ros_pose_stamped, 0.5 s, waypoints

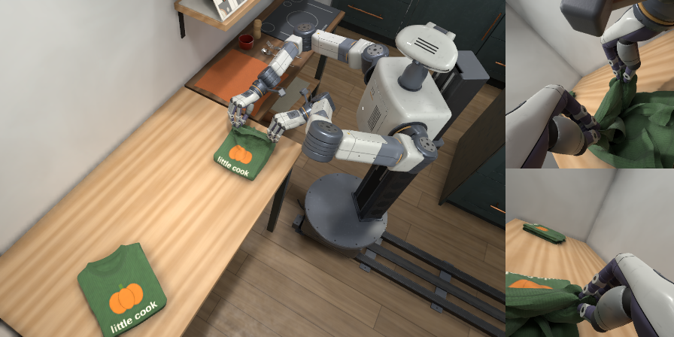R 611 -64 896, 32 51 -80, 75 38 54, 1, tips 15 32 124, 21 48 125, 2 47 125, -13 47 122, -27 49 110. L 485 -2 899, 46 19 -87, -85 -17 -49, 0, tips 15 -39 124, 21 -50 126, 4 -50 125, -13 -47 122, -27 -49 109. Base. Camera 703 823 1917, -11 -55 -83, -99 9 7
right_pose: {position: {x: 0.6111, y: -0.0643, z: 0.8958}, orientation: {x: 0.460, y: 0.829, z: 0.317, w: 0.018}}
right_gripper: {position: 0.0010}
right_thumb: {thumb_x: 0.0153, thumb_y: 0.0317, thumb_z: 0.1239}
right_index: {index_x: 0.0212, index_y: 0.0482, index_z: 0.1249}
right_middle: {middle_x: 0.0021, middle_y: 0.0474, middle_z: 0.1254}
right_ring: {ring_x: -0.0126, ring_y: 0.0469, ring_z: 0.1220}
right_little: {little_x: -0.0272, little_y: 0.0489, little_z: 0.1096}
left_pose: {position: {x: 0.4855, y: -0.0025, z: 0.8990}, orientation: {x: -0.754, y: 0.604, z: -0.125, w: 0.225}}
left_gripper: {position: 0.0000}
left_thumb: {thumb_x: 0.0150, thumb_y: -0.0394, thumb_z: 0.1245}
left_index: {index_x: 0.0210, index_y: -0.0505, index_z: 0.1257}
left_middle: {middle_x: 0.0041, middle_y: -0.0503, middle_z: 0.1248}
left_ring: {ring_x: -0.0130, ring_y: -0.0467, ring_z: 0.1219}
left_little: {little_x: -0.0274, little_y: -0.0490, little_z: 0.1093}
base: {forward: 0.0000, left: 0.0000, turn_left: 0.000}

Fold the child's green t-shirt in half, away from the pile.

right_pose: {position: {x: 0.5989, y: -0.0844, z: 0.8658}, orientation: {x: 0.458, y: 0.821, z: 0.340, w: 0.025}}
right_gripper: {position: 0.0000}
right_thumb: {thumb_x: 0.0180, thumb_y: 0.0608, thumb_z: 0.1119}
right_index: {index_x: 0.0190, index_y: 0.0315, index_z: 0.1167}
right_middle: {middle_x: 0.0045, middle_y: 0.0384, middle_z: 0.1202}
right_ring: {ring_x: -0.0126, ring_y: 0.0477, ring_z: 0.1219}
right_little: {little_x: -0.0279, little_y: 0.0495, little_z: 0.1095}
left_pose: {position: {x: 0.4699, y: -0.0218, z: 0.8675}, orientation: {x: -0.747, y: 0.604, z: -0.127, w: 0.247}}
left_gripper: {position: 0.0004}
left_thumb: {thumb_x: 0.0193, thumb_y: -0.0695, thumb_z: 0.1094}
left_index: {index_x: 0.0190, index_y: -0.0324, index_z: 0.1175}
left_middle: {middle_x: 0.0046, middle_y: -0.0434, middle_z: 0.1213}
left_ring: {ring_x: -0.0130, ring_y: -0.0466, ring_z: 0.1219}
left_little: {little_x: -0.0276, little_y: -0.0498, little_z: 0.1093}
